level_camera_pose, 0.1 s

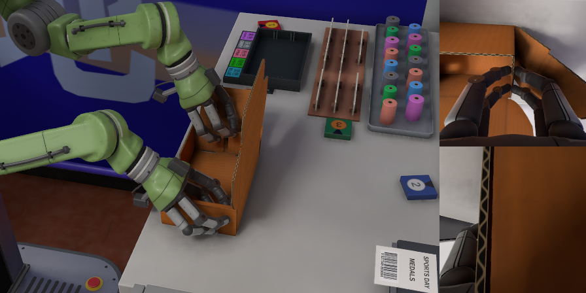R -4 774 747, 79 59 -18, 23 -1 97, 4, tips 19 -14 143, 18 5 139, -18 5 143, -18 -14 143. L 5 747 958, 48 87 -10, 21 0 98, 1, tips 18 8 146, 18 -9 146, -18 -9 147, -18 4 143. Base. Camera 805, 0 63 77, 100 1 0
R499694437579559482523499597004t500500500i500500500m500500500r500500500 L501687490548587490521500598001t500500500i500500500m500500500r500500500 B500500500

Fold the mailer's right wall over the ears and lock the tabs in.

R499695436581556481524499597000t500517491i500484491m500466475r500532481 L501677492546588488522501598007t500504499i500496499m500496499r500505501
